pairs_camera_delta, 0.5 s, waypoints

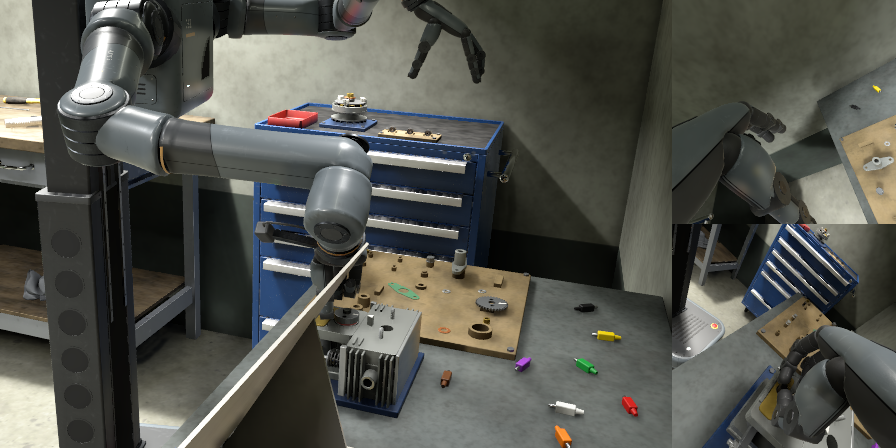R -12 123 1029, -6 93 36, 14 -35 93, 0, tips 17 35 107, 25 56 109, 6 44 75, -13 40 66. L 205 -283 1374, -5 95 32, -99 -7 7, 96, tips 17 13 122, 29 -106 123, 6 -107 125, -18 -107 121. Base. Camera 522, 4 -95 -32

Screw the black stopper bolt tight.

R: position x=+0 y=+2 z=-3 rotation rx=-2.2 ry=+49.5 rz=+16.6 thumb thumb_x=+1 thumb_y=+7 thumb_z=-3 index index_x=+0 index_y=-6 index_z=-4 middle middle_x=+0 middle_y=+0 middle_z=-5 ring ring_x=+0 ring_y=+0 ring_z=-5 | L: position x=-1 y=+0 z=-1 | base forward=+0 left=+0 turn_left=+0.0
